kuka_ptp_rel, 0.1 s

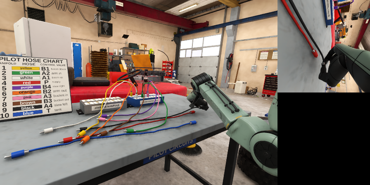R joints 31 0 119 -33 -68 -25, 441 -376 883, -27 -69 -67, 92 -40 5, 3, tips 22 41 128, 24 70 131, 8 54 75, -14 52 67. Torso joints 610. Camera 133 435 1100, 71 -68 -18, -69 -73 4

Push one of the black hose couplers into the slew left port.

PTP_REL {A1 0.13, A2 3.38, A3 -0.58, A4 3.64, A5 -3.94, A6 2.75}
GRIP(0.0)
SET_thumb({thumb_x 0.5, thumb_y 0.9, thumb_z -0.5})
